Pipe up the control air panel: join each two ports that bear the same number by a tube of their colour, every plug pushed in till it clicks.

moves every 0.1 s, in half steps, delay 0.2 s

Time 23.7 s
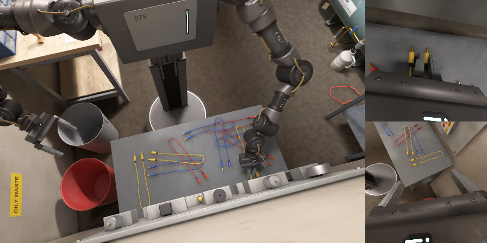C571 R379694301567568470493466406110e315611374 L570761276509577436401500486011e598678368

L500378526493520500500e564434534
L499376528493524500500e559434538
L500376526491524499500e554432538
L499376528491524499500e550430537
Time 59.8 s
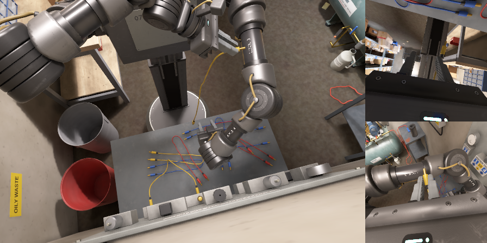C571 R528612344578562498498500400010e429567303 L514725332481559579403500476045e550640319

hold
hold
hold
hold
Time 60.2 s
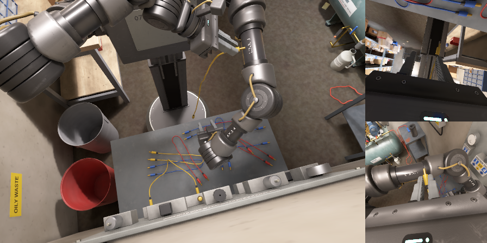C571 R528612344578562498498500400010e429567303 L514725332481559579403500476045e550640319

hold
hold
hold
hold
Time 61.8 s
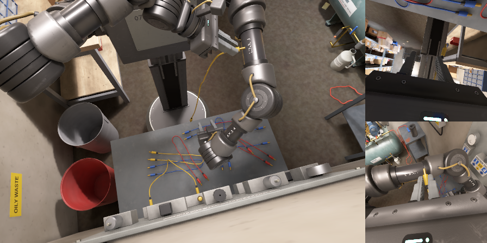C571 R528612344578562498498500400010e429567303 L514725332481559579403500476045e550640319

hold
hold
hold
hold
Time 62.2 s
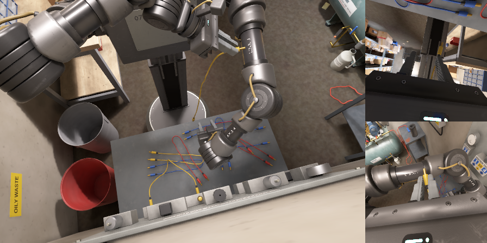C571 R528612344578562498498500400010e429567303 L514725332481559579403500476045e550640319

hold
hold
hold
hold
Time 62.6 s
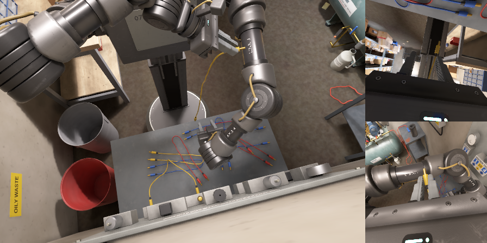C571 R528612344578562498498500400010e429567303 L514725332481559579403500476045e550640319

hold
hold
hold
hold
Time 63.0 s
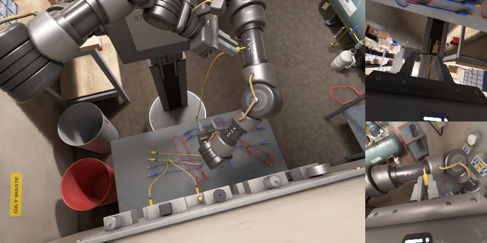C571 R528612344578562498498500400010e429567303 L514725332481559579403500476045e550640319

hold
hold
hold
hold
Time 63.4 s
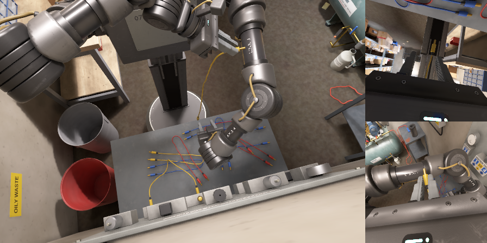C571 R528612344578562498498500400010e429567303 L514725332481559579403500476045e550640319

hold
hold
hold
hold
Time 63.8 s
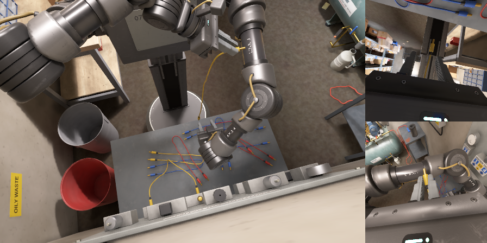C571 R528612344578562498498500400010e429567303 L514725332481559579403500476045e550640319

hold
hold
hold
hold
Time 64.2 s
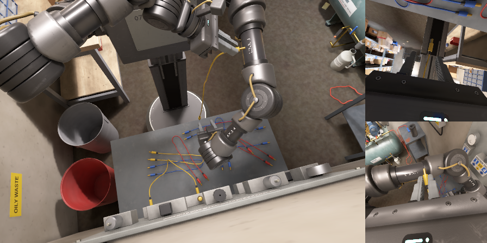C571 R528612344578562498498500400010e429567303 L514725332481559579403500476045e550640319

hold
hold
hold
hold
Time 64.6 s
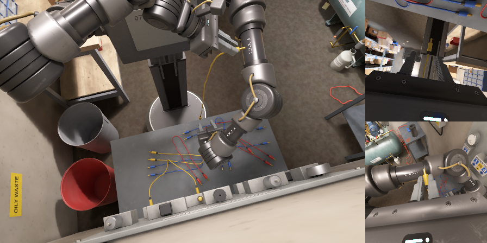C571 R528612344578562498498500400010e429567303 L514725332481559579403500476045e550640319

hold
hold
hold
hold
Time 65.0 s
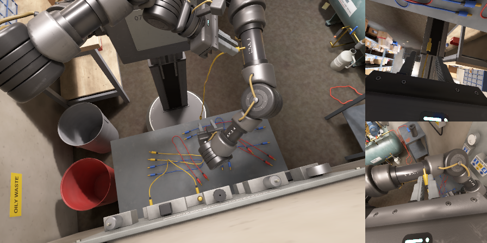C571 R528612344578562498498500400010e429567303 L514725332481559579403500476045e550640319

hold
hold
hold
hold
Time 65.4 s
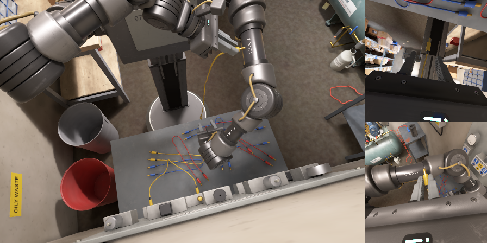C571 R528612344578562498498500400010e429567303 L514725332481559579403500476045e550640319

L492516516
L483532530
L482542543
L484538542
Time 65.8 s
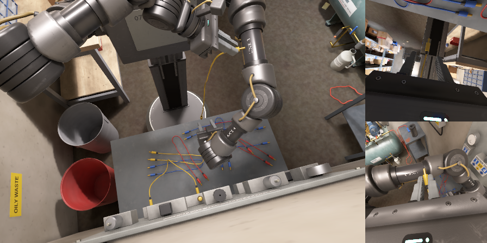C571 R527612344579562498498500400010e429567303 L513727334481559579403500476045e551640319

L489530538
L491520528
L496512514
L497504505
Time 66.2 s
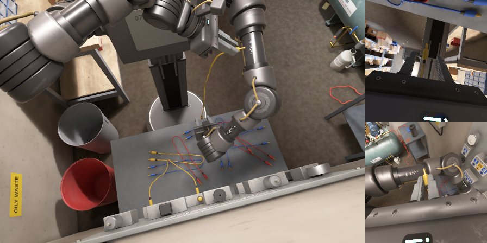C571 R528612344578562498498500400010e429567303 L510734341481559579403500476045e553648321

hold
L500500500500500500460
L500500500500500500460
L502500501500500500460
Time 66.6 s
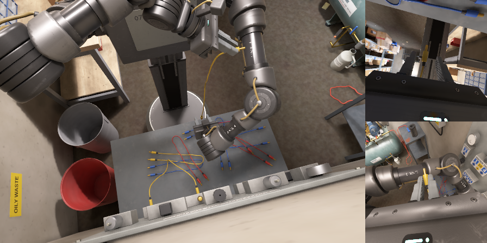C571 R528612344579562498498500400010e429567303 L510735342481559579403500476045e554649322

L499500502500500500460
L500500500500500500472
hold
R497500498 L503498499
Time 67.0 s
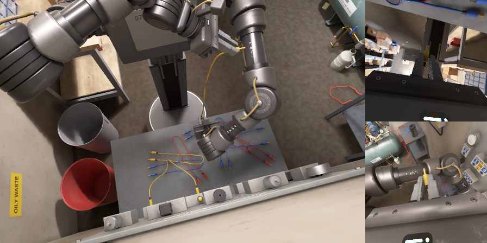C571 R528612344578562498498500400010e429567303 L510735342481559579403500476011e554649322

R473506487508500503500 L513496494495496504500
R445514474518500505500 L526494486491492506500
R416522457526500507500 L539494477486486510500
R401526447530500510500 L540494471483486511500
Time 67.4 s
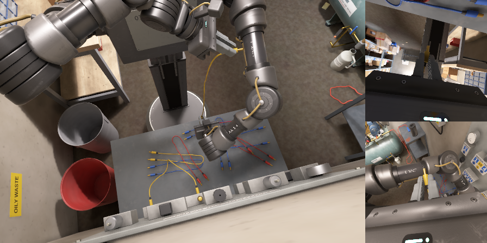C571 R525613343578563500498503400010e427568302 L511734342479560577403498475011e556649322

R393532440530500510500 L540496468482486510500
R395534441528500509500 L533498467481488507500
R398538441522500507500e367576488 L526502467480492506500e547480516
R399540439517502506500 L521506464479494503500
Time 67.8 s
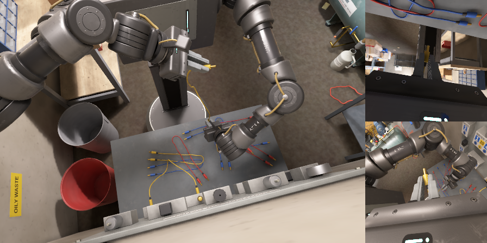C571 R506618333575565512497522402010e406580293 L519734336468566568406489467011e570646326

R400544433511502505500 L513512461477498499500
R405548429507504504500 L504514457477502499500
R409552427501508503500 L493518455473506497500
R413556424496510502500 L486518452473506494500
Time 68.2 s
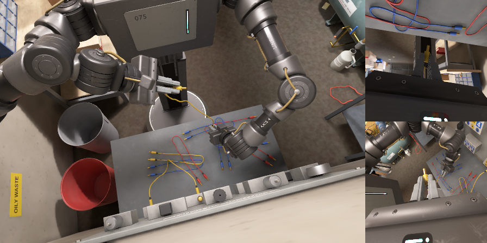C571 R489625322573566518495531405010e381595293 L522735330465573558408483466011e577643328

R418558425496516502500 L477514447469506492500
R420558424498520503500e415540543 L469504442465504492500
R428558427501528503500 L461492434462502492500
R437556433501532503500 L455480433461498491500
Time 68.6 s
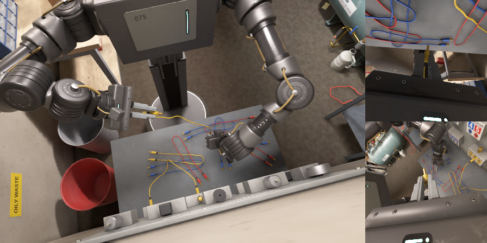C571 R470637306573567512487531406010e361606299 L519738320470585544406480474011e575642327

R448552440503536502500 L453472433461494491500e484470487
R457546446506538502500 L452464435459492490500e481466485
R464542453508540503500 L452460435459490490500e478472486
R467542455508540503500 L450462437459490490500e476494489
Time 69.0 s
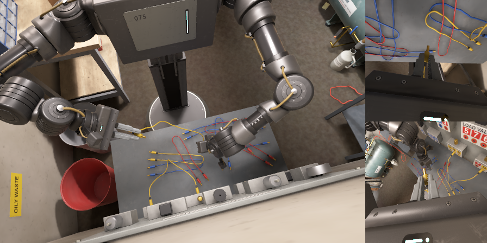C571 R459646295573568499470531410010e349613307 L512735308474594523405480477011e572638325

R467538455506538502500 L453466436459490490500e477506492
R467538452503536502500 L456472436459490490500e473524494
R465538451501532503500 L460480436459490490500e469538496
R466538449499530504500 L465490437459490490500e467548500
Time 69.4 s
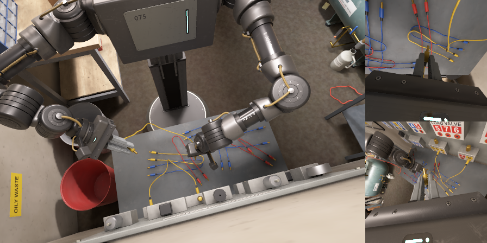C571 R453654286571569484448535422010e345617311 L502728296480598495405479477011e567635322

R464538448498528506500 L470500435459490490500e461550501
R464534448496526509500 L475506436458490487500e462556504
R463536447495522511500 L479514434458490487500e463564509
R464532448493520510500 L481516433460490488500e467568514
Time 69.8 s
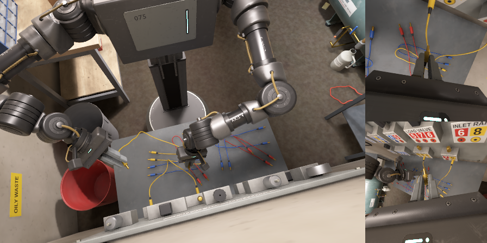C571 R445662275563571469431534436010e343619312 L494725282488593465405479476011e561643322

R469528456495518508500 L490516431465492492500e475558517
R474522466496514507500 L495514435471494493500e481544514
R486512481498508503500 L501508458e492524509
L502504482492498497500
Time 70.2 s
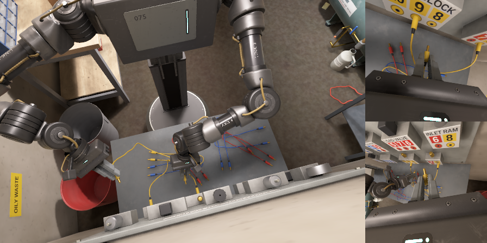C571 R438668266554574459421527445010e343621312 L491728269497582443405479475011e554655324

hold
hold
hold
hold
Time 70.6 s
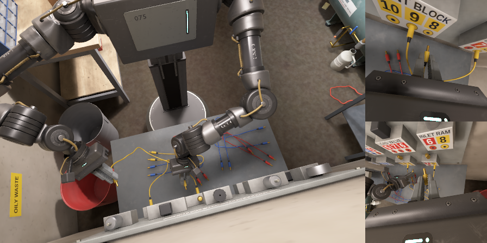C571 R437669264552574458420526446010e342622313 L491729266499579439405479475011e553658325

L514494490500502500500e514504504
L523490479500504500500e523506508
L525492473e520504506
L515496474
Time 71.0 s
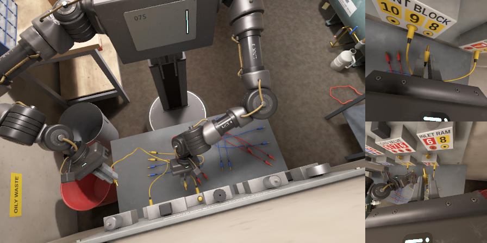C571 R437669264552574458420526446010e343622313 L491728265499579439405479476011e553658325

L507500478
L504498483
L503500485
L505500484
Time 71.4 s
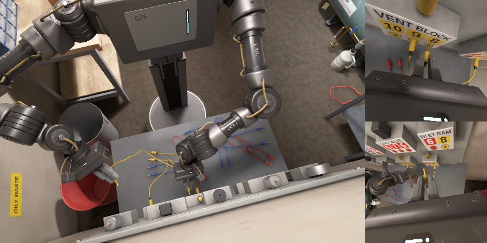C571 R437669264552574458420526446010e343622312 L495727260498579439405479477011e556658326

L509502479497500501500
L510502473496498499500
L515504467
L517504466497496498500
